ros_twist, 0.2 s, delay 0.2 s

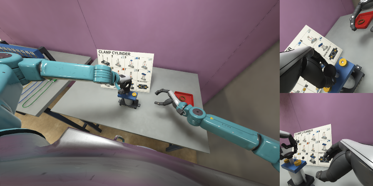R 427 -7 154, 2 87 -50, 98 9 19, 46, tips 15 17 125, 21 77 125, 4 77 125. L 427 185 178, 0 0 -100, -95 30 0, 22, tips 16 -20 124, 15 -72 125, 7 -43 73. Base. Head 14 54. Camera 102 18 634, 57 14 -81, 25 -97 0

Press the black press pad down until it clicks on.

right_twist: {linear: {x: 0.000, y: 0.000, z: 0.000}, angular: {x: 0.00, y: 0.00, z: 0.00}}
right_gripper: {position: 0.046}
right_thumb: {thumb_x: 0.000, thumb_y: 0.000, thumb_z: 0.000}
right_index: {index_x: 0.000, index_y: 0.000, index_z: 0.000}
right_middle: {middle_x: 0.000, middle_y: 0.000, middle_z: 0.000}
left_twist: {linear: {x: -0.001, y: 0.001, z: 0.018}, angular: {x: 0.00, y: 0.00, z: 0.00}}
left_gripper: {position: 0.007}
left_thumb: {thumb_x: 0.000, thumb_y: -0.005, thumb_z: 0.000}
left_index: {index_x: 0.001, index_y: 0.010, index_z: 0.000}
left_middle: {middle_x: 0.000, middle_y: 0.000, middle_z: -0.006}
cmd_vel: {linear: {x: 0.000, y: 0.000}, angular: {z: 0.00}}
head: {pan: 0.00, tilt: 0.00}
